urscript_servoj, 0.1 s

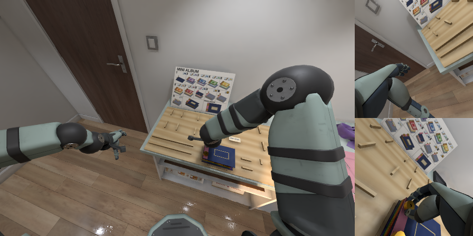R joints 134 3 25 122 45 14 41, 481 -187 66, 1 1 -100, 86 -51 0, 15, tips 9 24 104, 20 50 106, 4 52 106, -8 35 48. L joints 136 54 43 131 56 20 -21, 458 247 117, -1 1 -100, -100 -1 1, 81, tips 13 25 94, 18 -104 95, 4 -105 96, -11 -105 93. Torso joints 680. Base. Camera 136 -3 616, 70 -4 -71, -6 -100 0
servoj([2.3426, 0.0609, 0.4429, 2.1328, 0.7781, 0.2518, 0.7188]) # right
rq_move(207) # right
set_thumb([0.009, 0.024, 0.104]) # right
set_index([0.020, 0.050, 0.106]) # right
set_middle([0.004, 0.052, 0.106]) # right
set_ring([-0.008, 0.035, 0.048]) # right
servoj([2.3798, 0.9372, 0.7541, 2.2812, 0.9749, 0.3407, -0.3707]) # left
rq_move(0) # left
set_thumb([0.013, 0.025, 0.094]) # left
set_index([0.018, -0.104, 0.095]) # left
set_middle([0.004, -0.105, 0.096]) # left
set_ring([-0.011, -0.105, 0.093]) # left
set_torso([0.680])
set_base([0.000, 0.000, 0.0000])

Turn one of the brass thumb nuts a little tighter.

servoj([2.3355, 0.0406, 0.4544, 2.1130, 0.8117, 0.1981, 0.7880]) # right
rq_move(254) # right
set_thumb([0.018, 0.048, 0.095]) # right
set_index([0.017, 0.037, 0.100]) # right
set_middle([0.004, 0.039, 0.099]) # right
set_ring([-0.008, 0.036, 0.047]) # right
servoj([2.3803, 0.9380, 0.7538, 2.2812, 0.9749, 0.3406, -0.3709]) # left
set_thumb([0.013, 0.026, 0.094]) # left
set_index([0.018, -0.103, 0.095]) # left
set_ring([-0.011, -0.104, 0.093]) # left
set_base([0.000, 0.000, 0.0002])
